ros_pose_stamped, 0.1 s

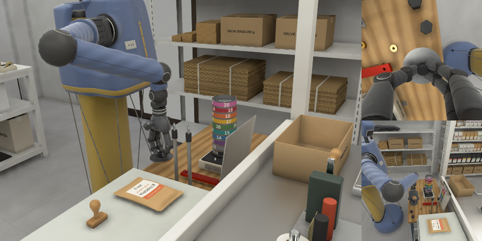R 509 -313 848, 0 -1 -100, -96 28 0, 14, tips 0 -20 175, 15 19 178, -15 15 177. Base. Camera 1409 -1475 1556, -53 77 -36, 83 55 -4
pose: {position: {x: 0.5087, y: -0.3128, z: 0.8478}, orientation: {x: 0.599, y: -0.800, z: 0.001, w: 0.002}}
gripper: {position: 0.0142}
thumb: {thumb_x: 0.0000, thumb_y: -0.0198, thumb_z: 0.1754}
index: {index_x: 0.0152, index_y: 0.0188, index_z: 0.1777}
middle: {middle_x: -0.0152, middle_y: 0.0149, middle_z: 0.1768}
base: {forward: 0.0000, left: 0.0000, turn_left: 0.000}

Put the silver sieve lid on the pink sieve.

pose: {position: {x: 0.5272, y: -0.2935, z: 0.8995}, orientation: {x: 0.600, y: -0.800, z: 0.001, w: 0.005}}
gripper: {position: 0.0005}
thumb: {thumb_x: 0.0000, thumb_y: 0.0070, thumb_z: 0.1625}
index: {index_x: 0.0152, index_y: -0.0052, index_z: 0.1677}
middle: {middle_x: -0.0152, middle_y: -0.0041, middle_z: 0.1688}
base: {forward: 0.0000, left: -0.0001, turn_left: 0.000}
